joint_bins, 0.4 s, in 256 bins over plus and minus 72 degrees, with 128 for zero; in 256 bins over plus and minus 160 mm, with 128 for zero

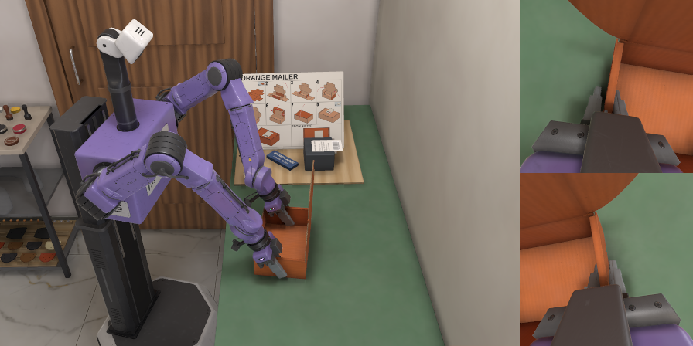R joints 134 2 17 109 73 16 -85, 553 -143 824, 48 5 -88, 12 -99 1, 14. L joints 133 -7 27 107 -77 -36 114, 525 89 822, 46 14 -88, 12 -99 -9, 20. Torso joints 688. Base. Camera 804 -1181 2000, -23 77 -60, 96 26 -3

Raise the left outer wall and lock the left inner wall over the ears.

128 128 128 128 129 128 128 31 127 127 128 126 130 127 127 54 128 128 128 128
